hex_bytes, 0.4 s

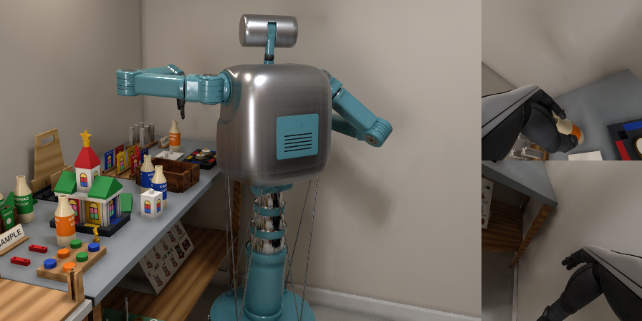R 325 664 2118, 4 100 -8, -49 9 87, 96, tips 15 -12 123, 21 106 124, 4 106 125. L -240 476 2087, 12 99 2, 13 0 -99, 22, tips 15 -19 125, 16 -68 125, 6 -44 74. Base. Camera 664, 1 31 95, 100 -4 0

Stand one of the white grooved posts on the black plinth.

8008008008008008000008008008008008008008008008005E068C78D86C873486DD07FF7E78088017B780880180A821800800800
